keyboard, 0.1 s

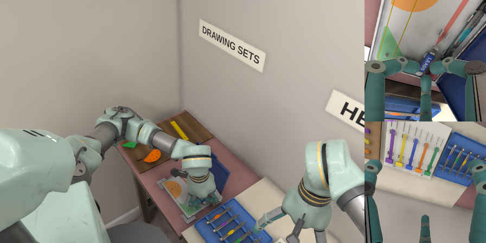R 241 610 302, 0 100 0, -41 0 91, 142, tips 0 -82 147, 71 41 147, -71 41 147. L 58 819 520, 12 99 8, -7 -7 99, 17, tips 0 17 131, 16 -9 133, -13 -6 131. Base. Camera 1505, -1 67 74, 100 2 0

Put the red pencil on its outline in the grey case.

L> z4 thumb 0 1 1
